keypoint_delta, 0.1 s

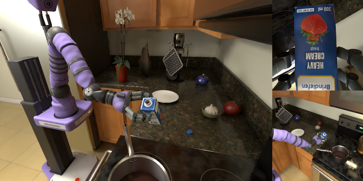R 44 304 468, 95 20 -25, 32 -47 82, 50, tips 18 -34 146, 18 32 147, -18 33 147, -18 -32 146. Camera 499, -1 43 90, 100 3 0

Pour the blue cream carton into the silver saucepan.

R500499459497496499494503468t500514497i500481495m500480495r500519495
